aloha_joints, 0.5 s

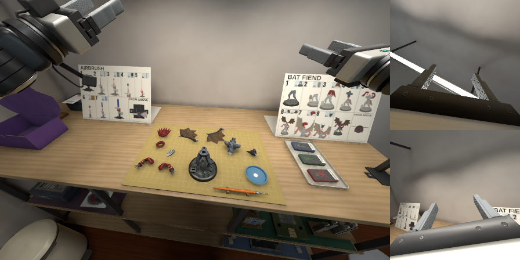R joints 18 57 12 126 54 -38 15, 503 -314 401, 94 30 13, 30 -95 5, 85. L joints 61 69 -39 126 6 -22 74, 497 196 478, 80 -47 38, 47 88 9, 85. Torso joints 391. Base. Head 0 40. Camera 125 0 453, 76 0 -64, 0 -100 0
[1.056, 1.197, -0.689, 2.207, 0.097, -0.384, 1.299, 0.77, 0.316, 0.989, 0.216, 2.193, 0.934, -0.668, 0.260, 0.77, 0.391, 0.000, 0.000, 0.000, 0.001, 0.701]

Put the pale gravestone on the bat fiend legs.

[1.230, 1.284, -0.953, 2.224, 0.707, -0.565, 1.172, 0.77, -0.006, 1.162, 0.411, 2.196, 1.650, -0.886, -0.232, 0.77, 0.390, 0.000, 0.000, 0.000, 0.001, 0.701]
